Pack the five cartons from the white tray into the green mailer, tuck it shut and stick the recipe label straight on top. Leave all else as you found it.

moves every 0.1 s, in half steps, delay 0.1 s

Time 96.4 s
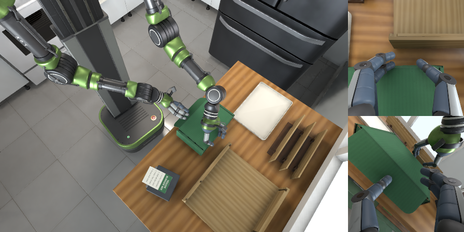C565 R519725359585527455486429431061t500461645i512538647m488538647e389664378 L554725325536585461427500432045t500531645i512469646m488469647e491654421

R506496495 Lm500501500
R510494492t500500501
R512492489
R512492489
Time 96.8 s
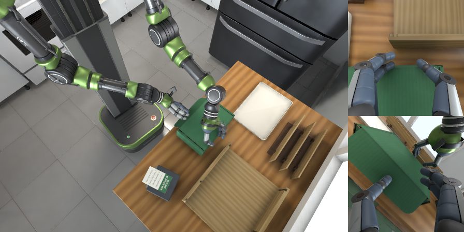C565 R519725358585527455486429431061t500460645i512538647m488538647e389664378 L554724325536585461427500432045t500531645i512469646m488469647e491654421

R511492491
Lm500502500
hold
Rt500503500
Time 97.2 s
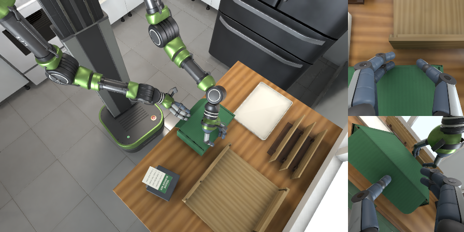C565 R520724357585527456487429431063t500459646i512538647m488538647e390664378 L555724324536585461427500432045t500531645i512469646m488468647e491654420

hold
Lm500503499
R503496499t500498500i500505500m500505500
R494488508t500489501i500512500m500512500
R485480521496500499500t500487500
R478476536489498509500t500486500 L495500504500498500500
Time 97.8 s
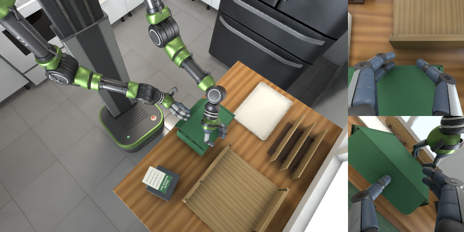C565 R520723358585527455486429431072t500456646i512545647m488545647e390664378 L555724324536585461427500432045t500531645i512469646m488469647e491654420

R474478545482498519500t500489499 Lm500502499
R476478549475498526500t500492499
R477484547471498528500
R483498542476498525500t500499500
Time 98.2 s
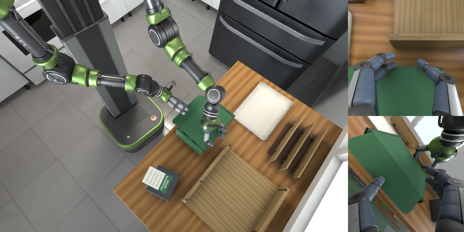C565 R517720364583531454495422437089t500443645i512550647m488550647e386664379 L554725325536585461427500431044t500531645i512469646m488471646e491655421

R486514534483500518500t500504500
R491516523t500506500
R494512513495500504500 Lm500499500
hold
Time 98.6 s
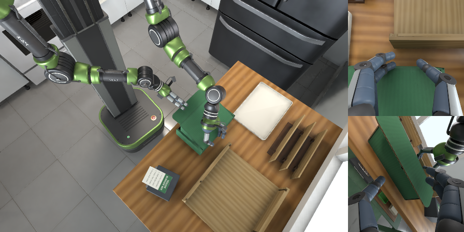C565 R515722369580534451502417445086t500447645i512550647m488550647e387664379 L554725325536585461427500431044t500531645i512469646m488471646e491655421

R498500503
hold
hold
Lm500499501
hold
Lm500499501
R499498502
Lm500498500
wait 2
R499484502
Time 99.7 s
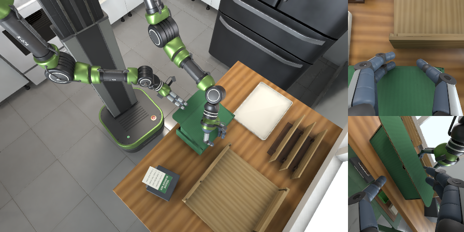C565 R515722370580534451503416446085t500448645i512550647m488550647e388664379 L554725325536585461427500431044t500531645i512469646m488470647e491655421

R499466504
R499448504
R498440506
R498440503
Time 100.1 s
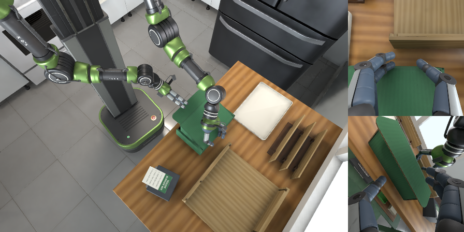C565 R515718370581534451503416446085t500448645i512550647m488550647e387664379 L554725325536585461427500431045t500531645i512469646m488469647e491655421

R498446503
R505462496
R512476489
R521486480
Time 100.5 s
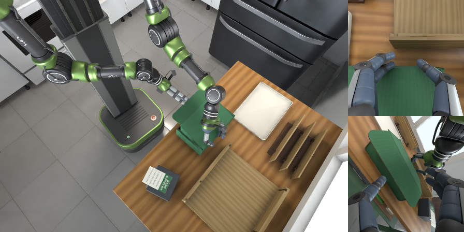C565 R515710370581534452503416446085t500448645i512550647m488550647e385664379 L554725325536585461427500431045t500531645i512469646m488469647e491655421

R526490476
R530494474
R533498469
R537500467
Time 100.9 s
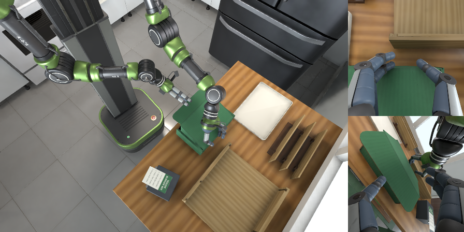C565 R519709367580534452503416445085t500448645i512550647m488550647e388664379 L554725325536585461427500431045t500531645i512469646m488469647e491655421

R538504466
R535506466 Lm500501500
R534508468
R533508467
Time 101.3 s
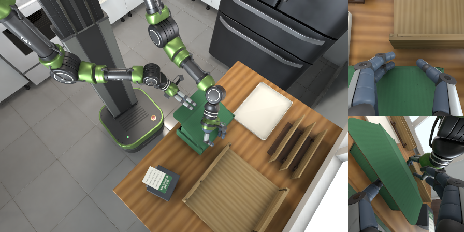C565 R525709362581534451503416446085t500448645i512550647m488550647e394663379 L554725325536585461427500431045t500531645i512469646m488469647e491655421

R530508470
R522506479
hold
hold
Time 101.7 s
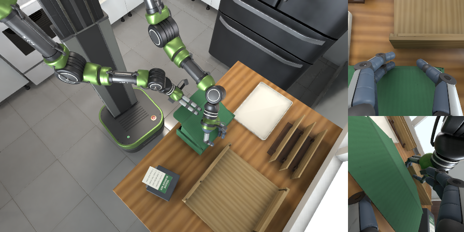C565 R530711357580534451503416446085t500448645i512550647m488550647e400662378 L554725325536585461427500431045t500531645i512469646m488469647e491655421

hold
hold
R483496515
R466494532
R445490552
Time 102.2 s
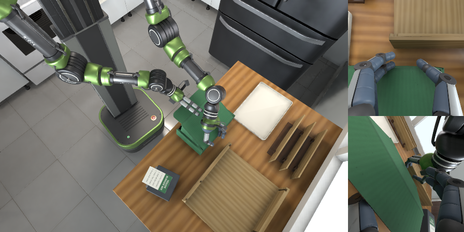C565 R530711357581534451503416446085t500448645i512550647m488550647e400662378 L554725325536585461427500431045t500531645i512469646m488469647e491655421

R432488565
R433488563
R441488554
R461478536
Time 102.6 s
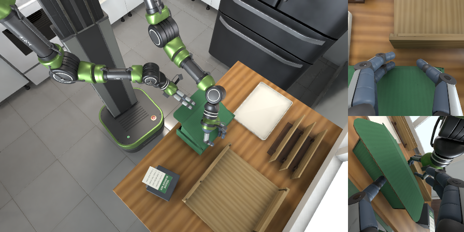C565 R522709365580534451503416446085t500448645i512550647m488550647e391664379 L554725325536585461427500431045t500531645i512469646m488469647e491655421

R480468518
R494458505
R498460499
R501468498 L497498501
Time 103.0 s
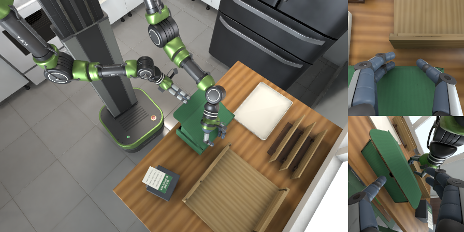C565 R517706370580534451503416446085t500448645i512550647m488550647e387664379 L554725325536585461427500431045t500531645i512469646m488469647e491655421

hold
hold
hold
R497498501
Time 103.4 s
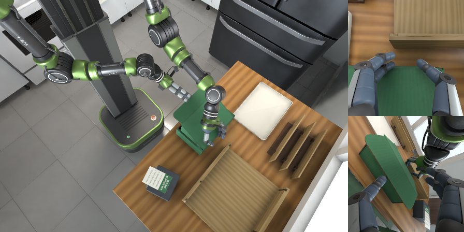C565 R518702369580534451503416446085t500448645i512550647m488550647e387664379 L554725325536585461427500431045t500531645i512469646m488469647e491655421

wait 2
R498498499 Lm500501499
R502496497
R505496493
R508498491 Lm500501500
R515502486
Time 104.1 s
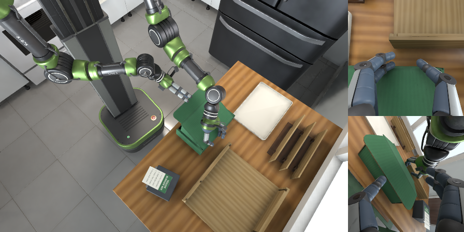C565 R518701369581534451503416446085t500448645i512550647m488550647e388664379 L554725325536585461427500431045t500531645i512469646m488469646e491655421

R517504482
R513504485
hold
Rt500501501
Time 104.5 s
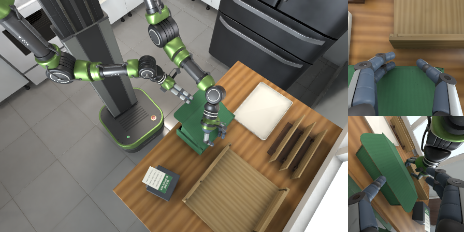C565 R520702366581534452503416445086t500447645i512550647m488550647e390664379 L554724325536585461427500431044t500531645i512469646m488470646e491654421

Lm500501500
Rt500502501
R501498498t500503501
R502500497
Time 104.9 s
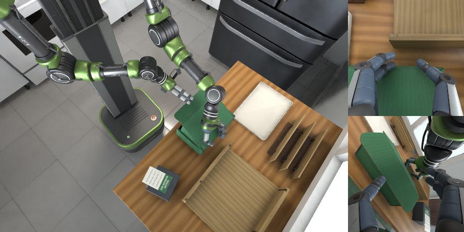C565 R520702366581535452503416445086t500447645i512550647m488550647e390664379 L554724325536585461427500431044t500531645i512469646m488470647e491654421

R508504491 Lm500501500
R516512484t500503500
R523516477
R526520476t500501500
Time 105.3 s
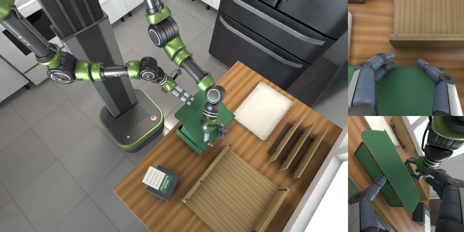C565 R522703365580534452503416445084t500449646i512550647m488550647e392664379 L554725325536585461427500431044t500531645i512469646m488470647e491655421

R526518476t500499500
R523520477
R524520475
R524520475
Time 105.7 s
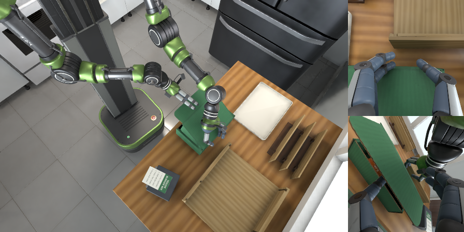C565 R526706361581534451503416446084t500449646i512550647m488550647e395663379 L554725325536585461427500431044t500531645i512469646m488470647e491655421

R524518475 Lm500499500
R523516477
hold
R508506491
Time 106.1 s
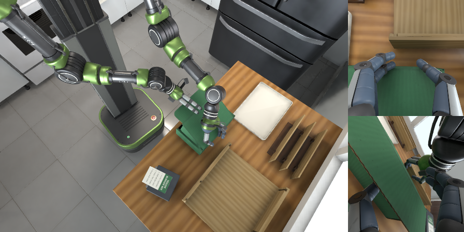C565 R530709357580534451503416446084t500449646i512550647m488550647e400662378 L554725325536585461427500431044t500531645i512469646m488470647e491655421

hold
hold
hold
R481494521
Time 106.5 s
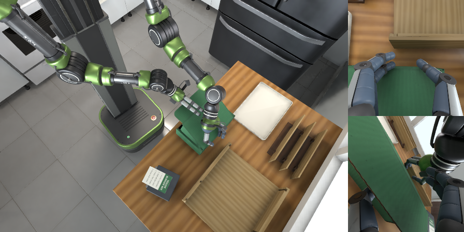C565 R531710356581534451503416446084t500449646i512550647m488550647e401662378 L554725325536585461427500431044t500531645i512469646m488470647e491655421

R462490544
R443484570
R431480583
R432480582
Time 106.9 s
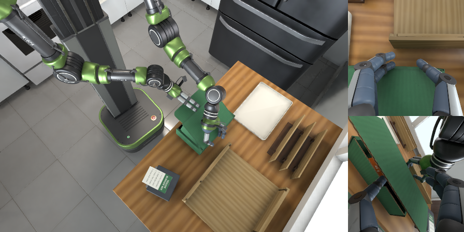C565 R526709363580534451503416445084t500449646i512550647m488550647e397663379 L554725325536585461427500431044t500531645i512469646m488470647e491655421

R439484572
R459488549
hold
hold
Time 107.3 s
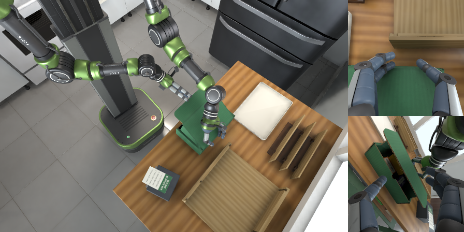C565 R518707373580534451503416446084t500449646i512550647m488550647e388664380 L554725325536585461427500431045t500531645i512469646m488469647e491655421

hold
hold
Rt500509500i500511500m500491500
Rt500527500i500507501m500480500
Rt500525500i500507501m500485502
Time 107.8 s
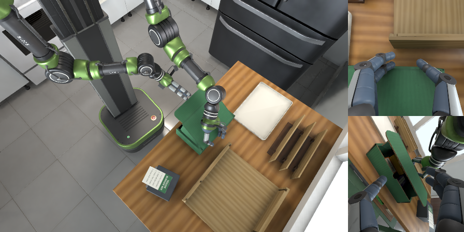C565 R517706374580534451503416446083t500450646i512552647m488549647e387664380 L554725325536585461427500431045t500531645i512469646m488469647e491655421

Rt500522500i500506501m500487502
Rt500515499i500506500m500487501
Ri500507500m500485500
Ri500507499m500485499
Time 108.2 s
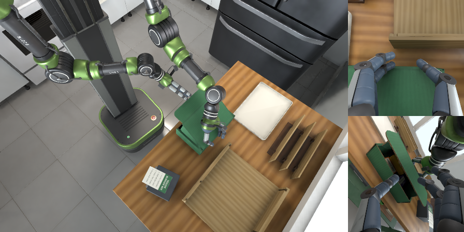C565 R517706374580534451503416446051t500479646i512562648m488530649e387664380 L554725325536585461427500431045t500531645i512469646m488469647e491655421

Ri500507500m500485499
Rt500501500i500507499m500487498
Ri500506499
hold
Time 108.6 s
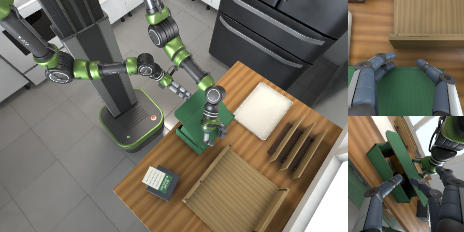C565 R517706374580534451503416446041t500484645i512571647m488513648e387664380 L554725325536585461427500431045t500531645i512469646m488469647e491655421

hold
R502500497496500495500m500499500
R506500495491500489500
R511500491487500487500
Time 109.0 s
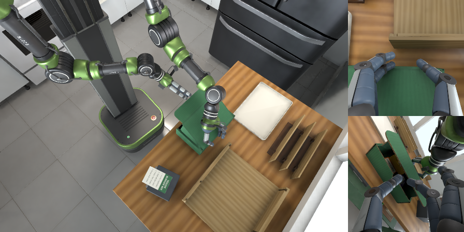C565 R517706374581533451502416446040t500484646i512574647m488508646e387664380 L554725325536585461427500431045t500531645i512469646m488469647e491655421

R511500491486500485500
R515512489
R517526485493500493500m500504502
R521536480m500506503
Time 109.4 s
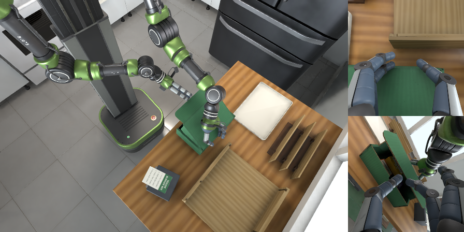C565 R519707372583524449496412452039t500484646i512574647m488505645e388664380 L554724325537585461427500431045t500531645i512469646m488469647e491654421

R523542477m500507503
R524540475m500503501
R524536475502500501500m500499500
R523528477509500501500m500497499
